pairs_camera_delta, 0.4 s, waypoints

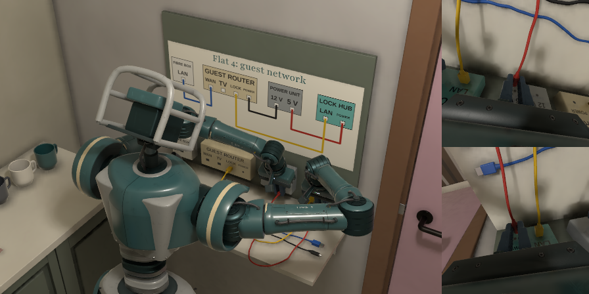R 330 193 1839, 19 64 74, -86 -26 45, 11. L 199 149 1905, 19 63 75, -85 -28 44, 11. Base. Camera 1284, -2 -83 -56

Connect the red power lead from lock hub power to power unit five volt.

R: position x=+7 y=-1 z=-1 rotation rx=+0.3 ry=+0.0 rz=+0.0 grip=-11 | L: position x=-2 y=-4 z=+6 rotation rx=-0.5 ry=+0.0 rz=+0.7 grip=-11 | base forward=+0 left=+0 turn_left=+0.0
